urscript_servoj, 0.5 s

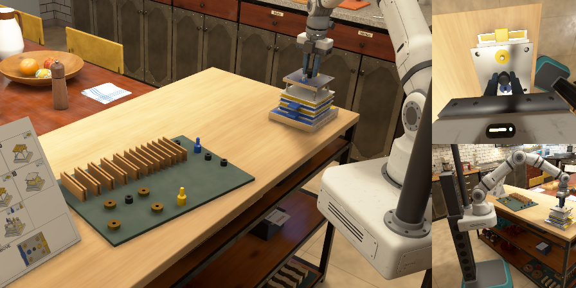R joints 9 47 76 0 56 51, 706 -103 171, 1 -1 -100, -86 -50 -1, 25. Torso joints 550. Base. Camera -692 854 775, 80 -36 -48, -38 -92 5
servoj([0.1572, 0.8227, 1.3233, -0.0058, 0.9793, 0.8879])
rq_move(197)
set_torso([0.550])
set_base([0.000, 0.000, 0.0000])

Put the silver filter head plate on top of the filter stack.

servoj([0.1581, 0.8734, 1.2781, -0.0031, 1.0146, 0.8854])
rq_move(254)
set_base([0.000, 0.000, -0.0001])
